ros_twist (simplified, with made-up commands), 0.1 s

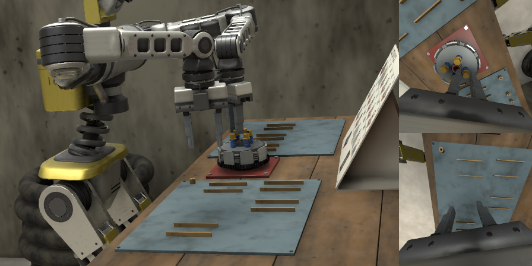R 371 -261 137, 0 0 -100, 95 30 0, 50. L 365 22 98, 0 0 -100, -72 69 0, 21. Base. Camera 801 -1585 471, -31 93 -22, 95 29 -10

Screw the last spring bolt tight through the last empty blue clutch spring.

right_twist: {linear: {x: 0.000, y: 0.000, z: 0.000}, angular: {x: 0.00, y: 0.00, z: 0.00}}
right_gripper: {position: 0.050}
left_twist: {linear: {x: 0.000, y: 0.000, z: 0.000}, angular: {x: 0.00, y: 0.00, z: 0.07}}
left_gripper: {position: 0.015}
cmd_vel: {linear: {x: 0.000, y: 0.000}, angular: {z: 0.00}}
